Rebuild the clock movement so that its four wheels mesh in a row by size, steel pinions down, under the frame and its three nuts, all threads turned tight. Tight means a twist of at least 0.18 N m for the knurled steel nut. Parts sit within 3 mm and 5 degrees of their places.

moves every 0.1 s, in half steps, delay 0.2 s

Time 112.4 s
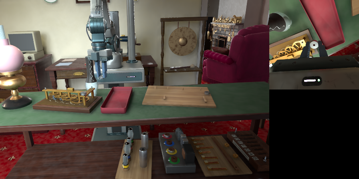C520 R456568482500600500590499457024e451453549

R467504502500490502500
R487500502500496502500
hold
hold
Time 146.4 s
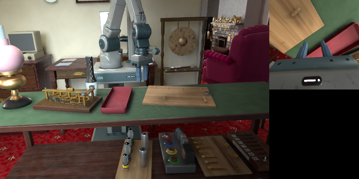C520 R516576488500600500443500418040e492459548

R612508510500448500500
R610510509500448498500
R612508510500446498500
R612508508500446498500
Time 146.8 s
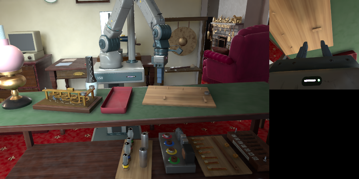C520 R539577490499600500476500403040e501465546

R612510508500448500500
R610514507500448500500e545550477
R612516510500448500500
R610518507500448498500
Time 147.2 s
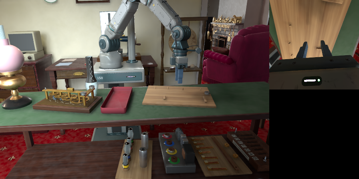C520 R562579492500600500514500401040e511474543

R608522509500448498500
R598524507500452498500
R586520507500458500500
R558512504500472500500
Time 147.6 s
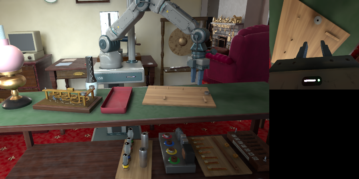C520 R584583494500600500549500413040e522487539

R532506504500484498500
R510502500
hold
hold
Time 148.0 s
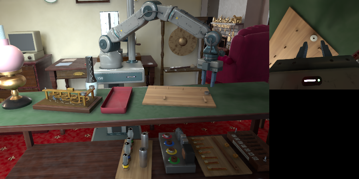C520 R594586494500600501564501423040e526494538

hold
hold
hold
R497522504498500500500
R497542506
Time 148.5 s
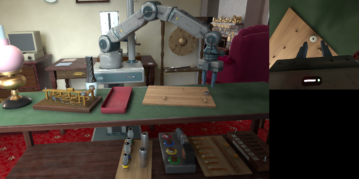C520 R595586494500600501563500423040e526494538

R497548506
R498536502
R498526500
R500522500
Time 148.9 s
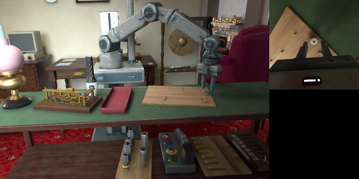C520 R594593495500600500563500423040e528496538

hold
R500504500
hold
R500500500500500502460
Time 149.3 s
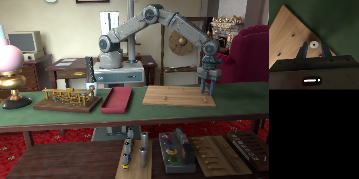C520 R594597495500600500563500423040e528498537

hold
hold
hold
hold
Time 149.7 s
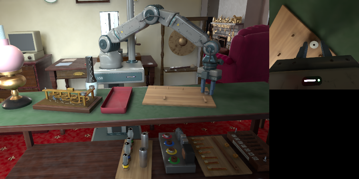C520 R594597495500600500563500423040e529498537

hold
hold
hold
hold
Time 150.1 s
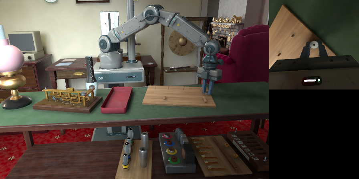C520 R594597495499600500563500423024e529498537

hold
hold
R498500500
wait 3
R498468500
R498436500
R500410500
R498406500
R488406500
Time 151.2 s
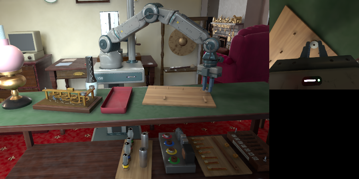C520 R594589495500600499563500423024e526493539

R468410498
R438428495500496500500
R412448493500492500500
R392472493500490500500
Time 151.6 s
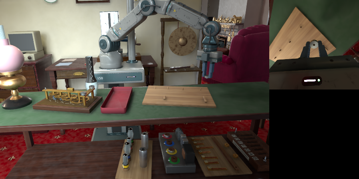C520 R590570495500600499564500423024e519482542

R383486494500490500500e422434505
R381492493502490500500
R383492494502490500500
R383492494502490500500
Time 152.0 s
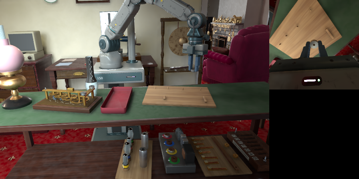C520 R568565493500600499569499427024e504468543

R383490494500490502500
R381488493500490502500
R381488493500490500500
R381488493500490500500
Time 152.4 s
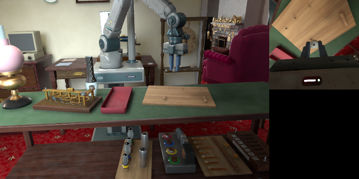C520 R544563492500600499574500433024e490459547

R381490493502490500500
R383490494502490500500
R384492492500490500500
R382492491500490502500
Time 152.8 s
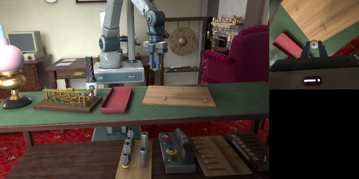C520 R520561491500600500579499438024e478454552

R381494493500490502500
R383498494502492500500
R383500494500492500500
R383500494500490500500
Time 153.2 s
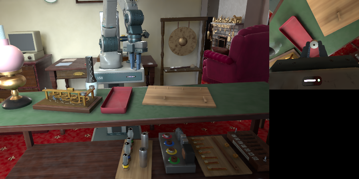C520 R496560489500600499583499444024e469450556

R381500493500490502500
R381504493500490502500
R382508491500490500500
R383508494500490500500
